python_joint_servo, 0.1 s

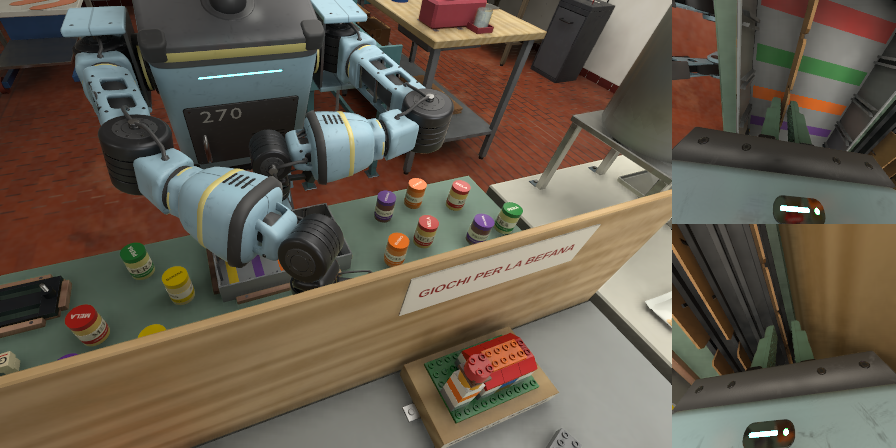R joints 113 -5 -98 42 -96 74 -42, 672 4 62, 26 0 -97, 97 0 26, 22. L joints 109 15 -95 111 84 -86 6, 380 1 39, 0 -1 -100, 100 0 0, 11. Torso joints 434. Base. Camera 917 -95 631, -64 28 -72, 35 94 6
right.servo_j([1.973, -0.081, -1.709, 0.726, -1.668, 1.293, -0.735])
right.gripper.move(0.022)
left.servo_j([1.908, 0.266, -1.650, 1.937, 1.467, -1.495, 0.111])
left.gripper.move(0.011)
torso.move(0.434)
base.move(0.000, 0.000, 0.000)

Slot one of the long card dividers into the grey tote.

right.servo_j([1.974, -0.085, -1.708, 0.717, -1.666, 1.294, -0.740])
right.gripper.move(0.018)
left.servo_j([1.906, 0.266, -1.651, 1.938, 1.465, -1.494, 0.109])
left.gripper.move(0.025)
